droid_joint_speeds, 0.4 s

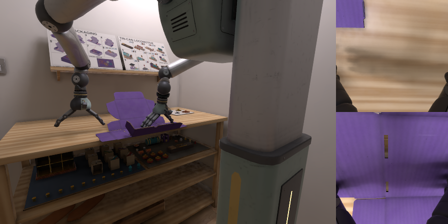R joints 78 25 -112 92 -57 -19 60, 520 -100 800, 16 4 -99, -9 100 3, 126, tips 0 -103 125, 23 102 129, 0 102 129, -23 103 128. L joints 84 27 -115 58 -65 7 33, 631 294 836, -1 6 -100, 2 100 6, 126, tips 0 102 125, 23 -102 129, 0 -102 129, -23 -103 128. Torso joints 798. Base. Camera -278 398 1059, 80 -57 -18, -58 -82 1

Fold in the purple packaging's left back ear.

[0.00, 0.00, 0.00, 0.00, 0.00, 0.00, 0.01, 0.00, 0.000, 0.003, 0.000, 0.000, 0.000, 0.000, 0.000, 0.000, 0.000, 0.000, 0.000, 0.000, 0.00, -0.27, -0.08, -0.11, -0.02, 0.02, 0.17, 0.00, 0.000, 0.000, 0.000, 0.000, 0.000, 0.000, 0.000, 0.000, 0.000, 0.000, 0.000, 0.000, -0.001, 0.000, 0.000, 0.000]
